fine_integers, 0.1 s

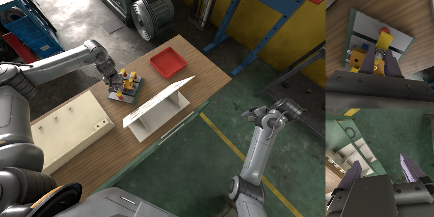R 542 -360 126, 0 0 -100, -74 -67 0, 94. L 485 423 96, 0 0 -100, -33 94 0, 25. Base. Camera 212 20 777, 34 13 -93, 37 -93 0
54187,-35990,12593,-28711,12703,-20,9400,48520,42334,9599,-5296,30958,27,2506,0,0,0

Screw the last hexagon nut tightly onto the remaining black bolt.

54194,-35995,12603,-28712,12703,-23,9400,48533,42318,9612,-5270,30961,25,6,-2,4,1
